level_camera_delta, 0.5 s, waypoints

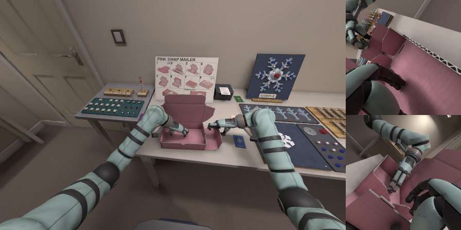R 197 475 350, -36 93 9, -90 -37 22, 27, tips 14 12 90, 13 68 92, 5 36 62. L 17 520 367, 2 98 18, -100 1 6, 61, tips 10 -4 105, 16 -77 105, 3 -79 105. Base. Camera 534, -1 70 71, 100 2 0

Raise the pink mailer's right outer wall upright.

R546511497502498503500t499499500i500500500m500500500 L498514502499500501505t502504500i501498500m500500500 B500500500
